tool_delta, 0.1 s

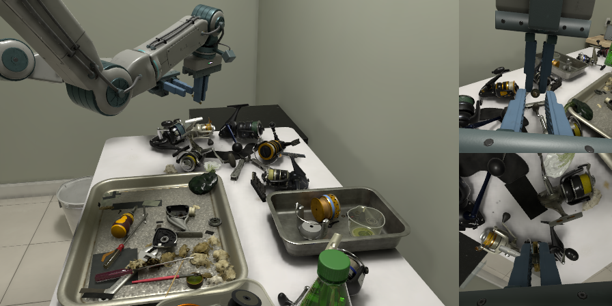R -85 309 1020, -14 98 10, -59 0 -81, 9. L -127 301 1051, 80 17 -57, -58 0 -81, 23. Camera 490, 0 43 90, 100 0 0

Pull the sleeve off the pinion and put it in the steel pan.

R500500500500500500491 L501501500500500500500
